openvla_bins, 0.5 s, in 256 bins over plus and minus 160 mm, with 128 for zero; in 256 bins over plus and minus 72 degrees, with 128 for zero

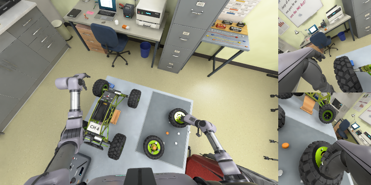R 419 273 875, 0 38 93, -73 -63 26, 11, tips 15 33 124, 22 59 125, 5 59 125, -12 42 56, -28 40 52. L -439 -83 783, 0 36 93, 4 93 -36, 96, tips 15 12 123, 26 -105 124, 5 -106 125, -16 -106 122, -40 -102 103. Base. Camera 1773, 0 -36 -93

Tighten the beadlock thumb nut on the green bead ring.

128 127 127 128 155 199 0 128 128 128 128 128 128 128 128 128 128 128 128 128 128 128 128 128 128 128 128 128 255 128 128 128 128 128 128 128 128 128 128 128 128 128 128 128 128 128 128
